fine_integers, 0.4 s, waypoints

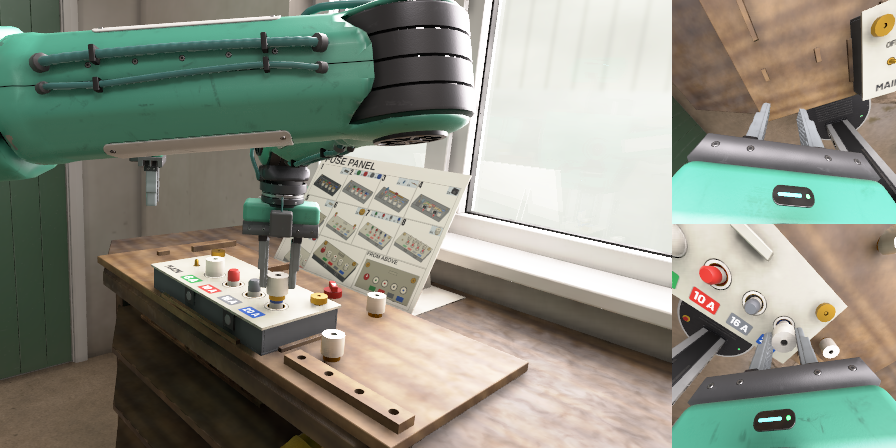R 517 -189 888, 0 0 -100, 77 -64 0, 33. L 526 262 937, -1 0 -100, -50 -87 0, 40. Base. Camera 40 -778 1145, 69 69 -21, 71 -70 8
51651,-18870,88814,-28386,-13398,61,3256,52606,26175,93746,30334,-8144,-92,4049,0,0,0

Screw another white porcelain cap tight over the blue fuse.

51659,-18941,87535,-28395,-13401,51,13,52604,26182,93747,30331,-8142,-90,4049,0,0,-3
